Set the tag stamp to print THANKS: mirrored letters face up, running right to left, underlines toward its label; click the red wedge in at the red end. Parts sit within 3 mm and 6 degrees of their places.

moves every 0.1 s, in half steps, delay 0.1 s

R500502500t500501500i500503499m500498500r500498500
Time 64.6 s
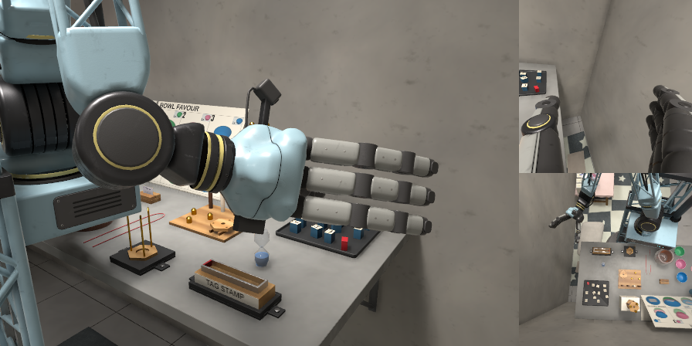C516 R529540361588530537545473415152t500408676i530590678m500590678r470590678e439416375

Rt500493496i500517492
Rt500509503i500518491m500481506r500481506
Rt500528509i500517490m500481505r500481505
Rt500529510i500516489m500481505r500481505
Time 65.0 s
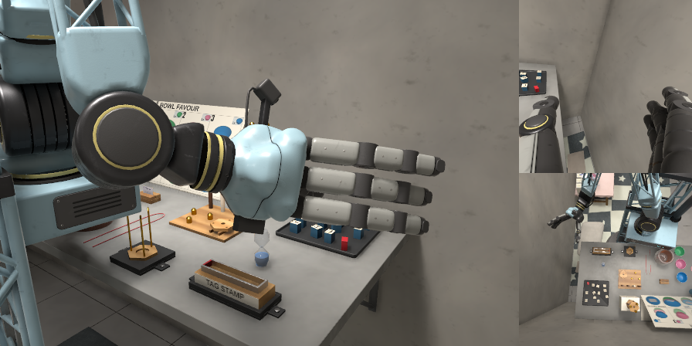C516 R529540361588530537545473415149t500409676i530605671m500581681r470581681e439416375

Rt500525507i500516488m500481503r500481503
Rt500516503i500514489m500481502r500481502
Ri500510492m500481502r500481502
Rt500508500m500481500r500481500
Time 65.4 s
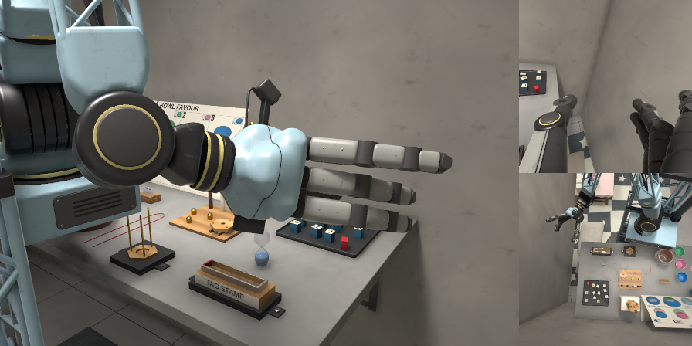C516 R529540361588530537545473415097t500437685i530622659m500557685r470557685e439416375

Rt500508500m500483500r500481500
Rt500508500m500487499r500481499
Rt500508499m500491498r500481498
Rt500508499m500494498r500482497
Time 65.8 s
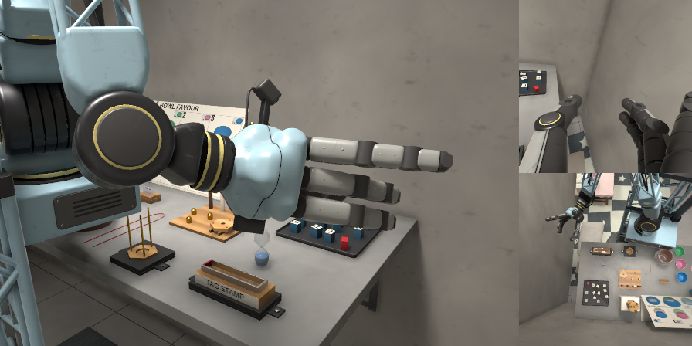C516 R529540361588530537545473415070t500445685i530626655m500539685r470536685e439416375

Rt500508499m500495498r500482496
Rt500509498m500495498r500482495
Rt500510497m500495497r500483494
R500504500t500510497m500495497r500483493
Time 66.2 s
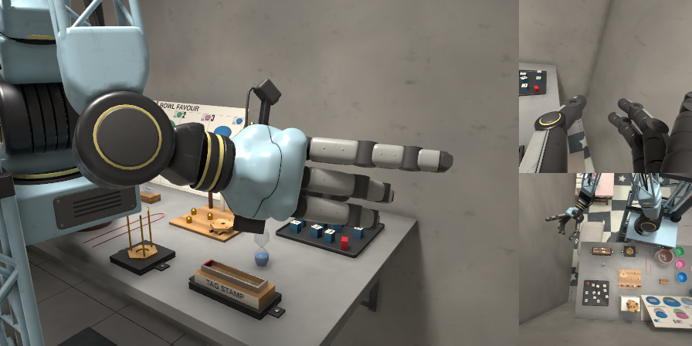C516 R529540361588530537545473415054t500455683i530626655m500532682r470514680e439416375

Rt500510496m500495497r500483492
R500504500t500511496m500495498r500484492
Rt500511495m500497498r500485491
Rr500486491
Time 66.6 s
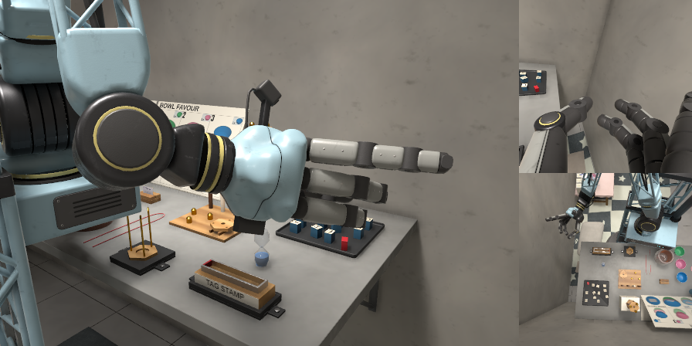C516 R529540361588530537545473415035t500467679i530626655m500526679r470494671e439416375

Rr500490492 B499500500
Rr500493493 B492500500
Rr500496494 B480500500
Rr500497495 B465500500
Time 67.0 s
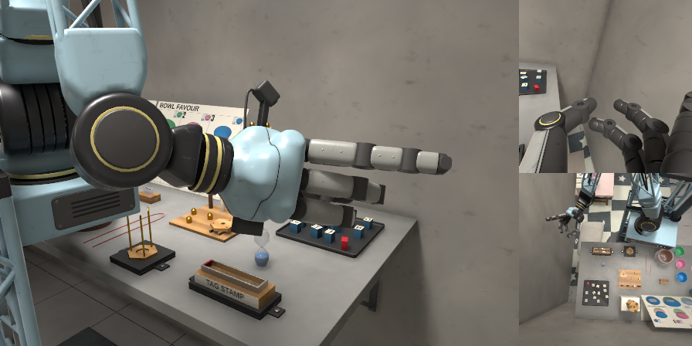C516 R528540360588530537545473415028t500473676i530626655m500525678r470482662e439416374

Rr500497495 B453500500
Rr500497495 B444500500
Rr500497495 B437500500
Rr500498495 B434500500
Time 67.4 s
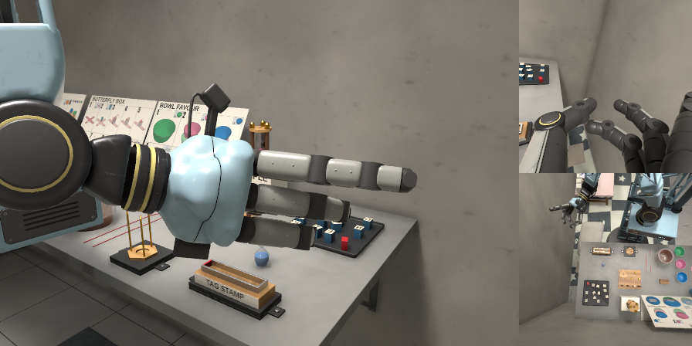C516 R513540346588530537545473415028t500473676i530626655m500525678r470479655e426416362

Rr500498495 B434500500
Rr500498495 B438500499
Rr500499495 B445500500
Rr500499495 B455500500
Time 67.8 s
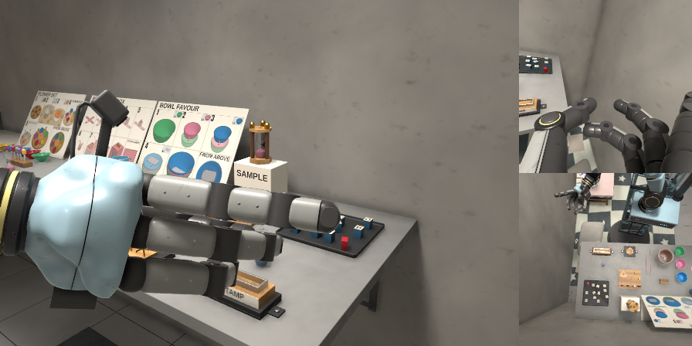C516 R495540327588530537545473415028t500473676i530626655m500525678r470476649e407416343

Rr500499495 B467500500
Rr500499495 B481500500
Rr500499494
Rr500499494
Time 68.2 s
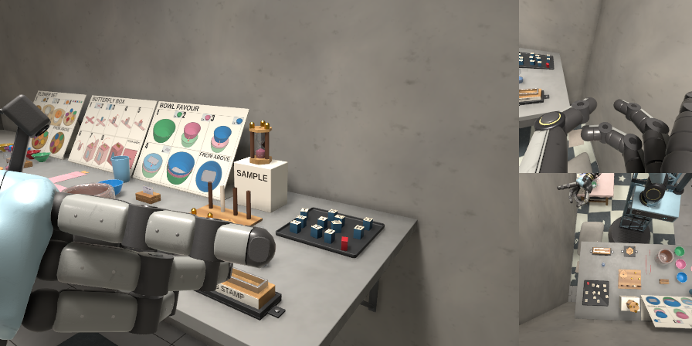C516 R486540319588530537545473415028t500473676i530626655m500525678r470475643e397416333

Rr500499494
Rr500499494
Rr500500494
Rr500500495
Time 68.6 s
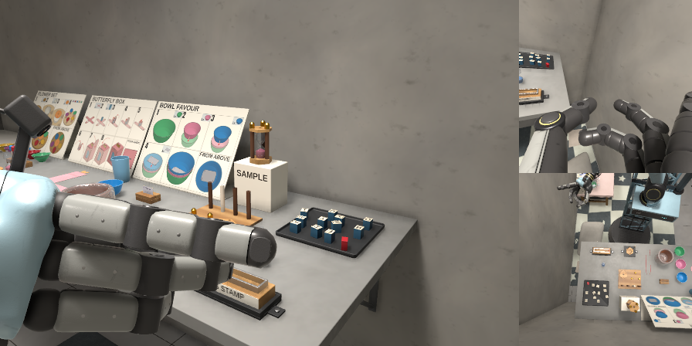C516 R486540319588530537545473415028t500473676i530626655m500525678r470473635e397416333

Rr500500495
Rr500500494
Rr500500494
Rr500500495
Rr500501495
Rr500501495
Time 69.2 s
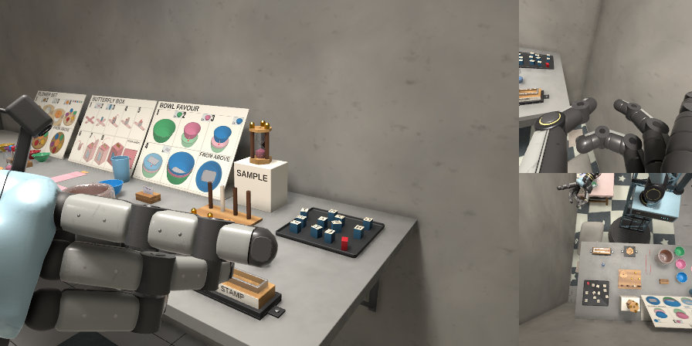C516 R487540320588530537545473415028t500473676i530626655m500525678r470474625e397416333

R500504500r500501495e494488506
Rr500501496e500484500
Re504480495
Rr500500499e506480491
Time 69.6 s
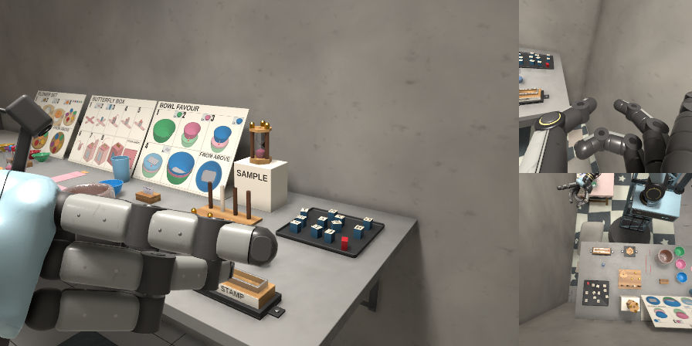C516 R487540320588530537545473415028t500473676i530626655m500525678r470475619e399415331

Re510478489
Re512476485
Re513474482
Re514474481
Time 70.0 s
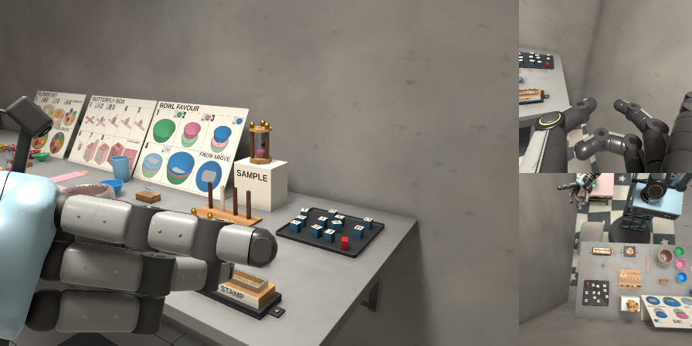C516 R487540320588530537545473415028t500473676i530626655m500525678r470475619e402413327

Re516474480
Re516474480
Re516474480
Re516476480
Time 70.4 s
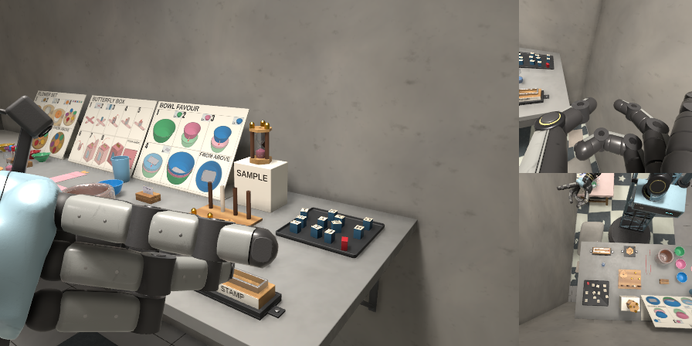C516 R487540320588530537545473415028t500473676i530626655m500525678r470475619e408410319

Re514476481
Re513476482
Re511476484
R500500500e512476485
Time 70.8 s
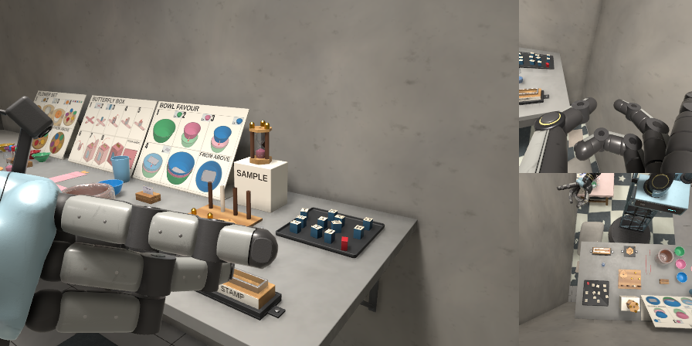C516 R487540320588530537545473415028t500473676i530626655m500525678r470475619e412408314

Re510476489
Re507478493
Re502480496
hold
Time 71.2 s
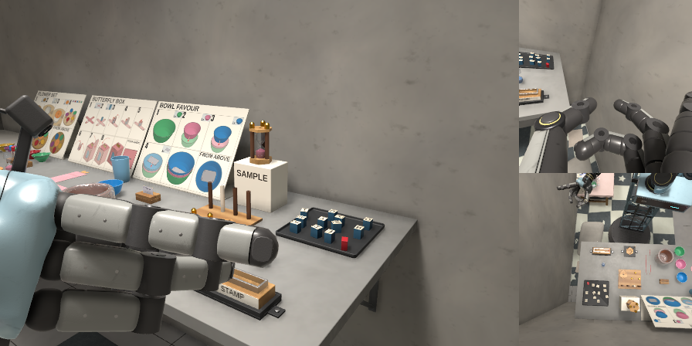C516 R487540320588530537545473415028t500473676i530626655m500525678r470475619e416407309

Re495480508
hold
hold
hold
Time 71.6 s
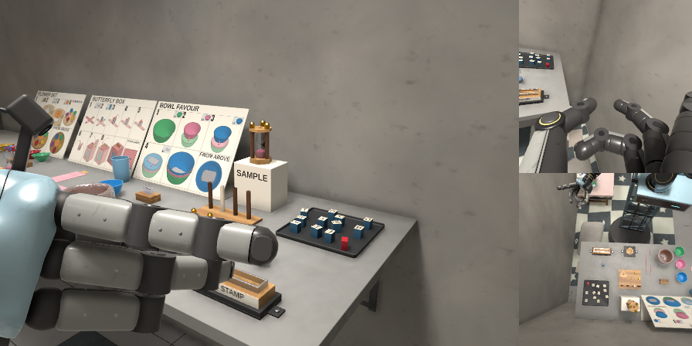C516 R487540320588530537545473415028t500473676i530626655m500525678r470475619e417407307

hold
R502502511499490503500
R507502522497480507500
R516506544496470512500
R524510568494462513500
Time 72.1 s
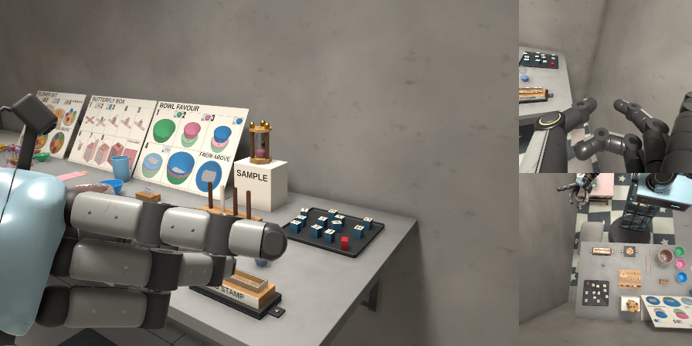C516 R487540322585532542551473418028t500473676i530626655m500525678r470475619e418406309

R531512589493456514500
R533514600491454515500
R535514606491454515500
R534516609490454514500
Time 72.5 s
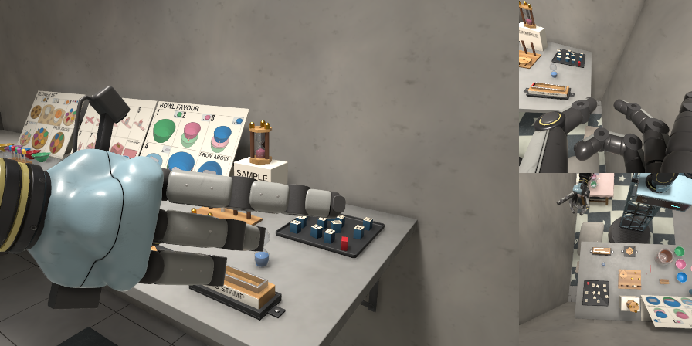C516 R492542339566542563575476438028t500473676i530626656m500525678r470475619e425404318

R537516609489456512500
R536516612488456510500
R537514614487456509500
R537514614487456509500
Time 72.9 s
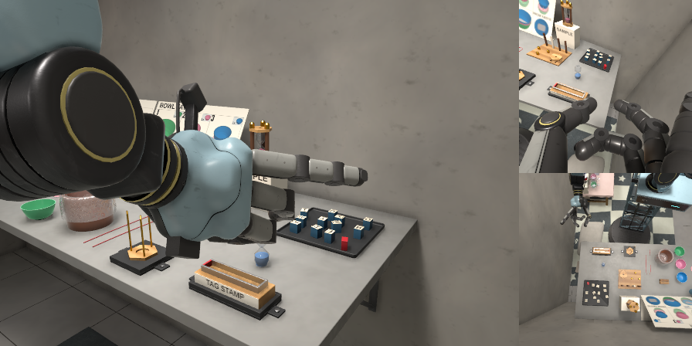C516 R499546362540552576592479466028t500473676i530626656m500525678r470475619e435404331

R539514613484458508500
R537514614484458505500
R538512616483458504500
R537514614483458504500
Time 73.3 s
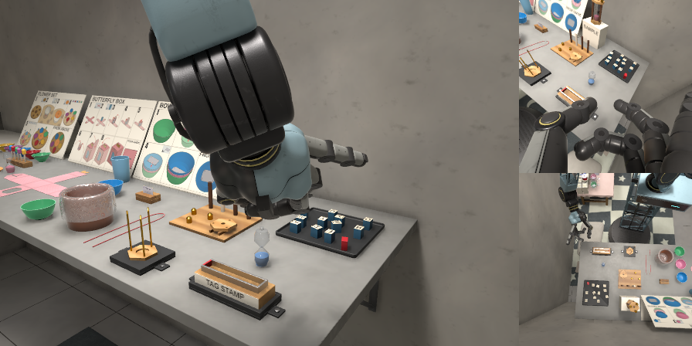C516 R507549388510562578599483502028t500473676i530626656m500525678r470475619e448407351

R538512616485458503500
R538512616484458501500
R540512617483458499500
R540512617485458498500
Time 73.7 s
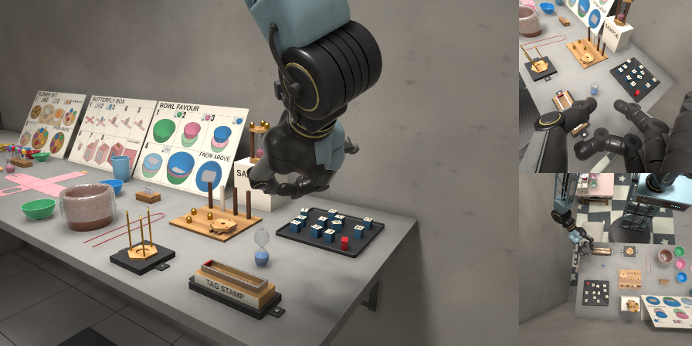C516 R513551408489570571595486529028t500473676i530626656m500525678r470475619e454410364

R538512618485458495500e528526606
R538514616485458495500
R536514619484458494500
R539516620486458493500
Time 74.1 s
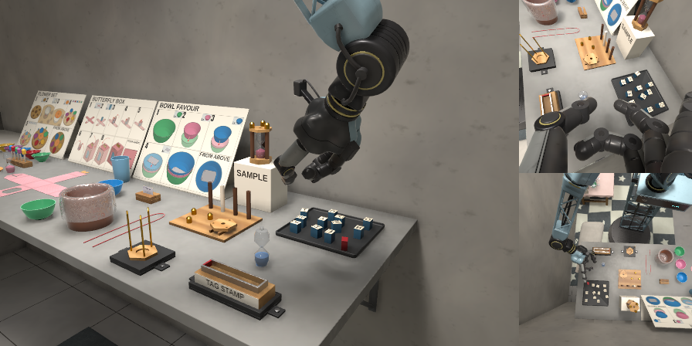C516 R521553432470577556581489558028t500473676i530626656m500525678r470475619e462418386

R538516618487458491500
R535518618487458491500
R533522619488460489500
R532526617490460488500
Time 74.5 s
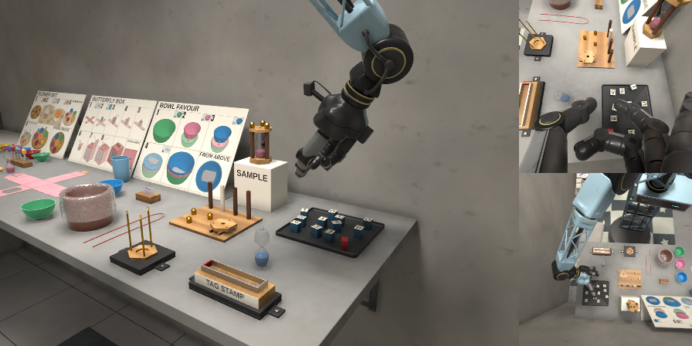C516 R528556456460583538560493580028t500473676i530626656m500525678r470475619e467431406

R529534608490462488500
R524542596492466488500
R516548580495476492500
R509552558498488494500
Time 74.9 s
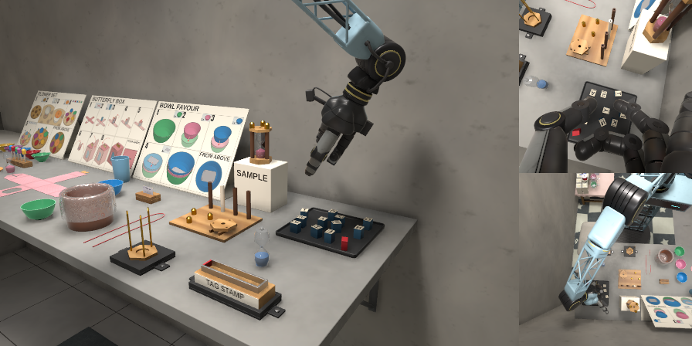C516 R534563478459589520535495593028t500473676i530626656m500525678r470475619e469448424

R502550537501496497500
R499544520
R498534511
R497526507
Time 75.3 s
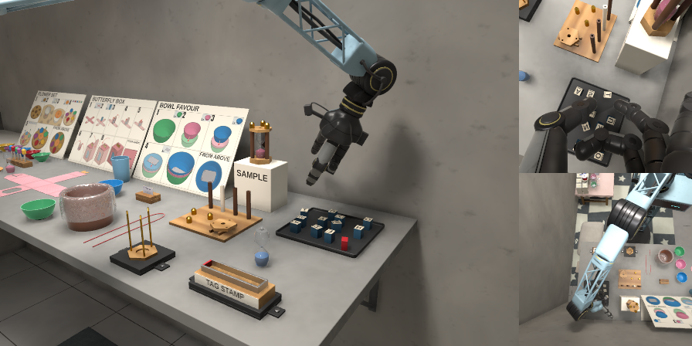C516 R535572487459590516529496596028t500473676i530626656m500525678r470475619e470459431

R497516502
R497510499
hold
hold
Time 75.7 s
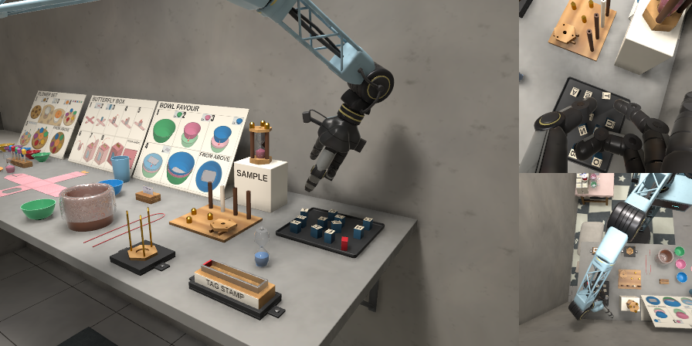C516 R535576488459590517530496595028t500473676i530626656m500525678r470475619e470461431

hold
R500518504
R502536506
R500552507e501528513
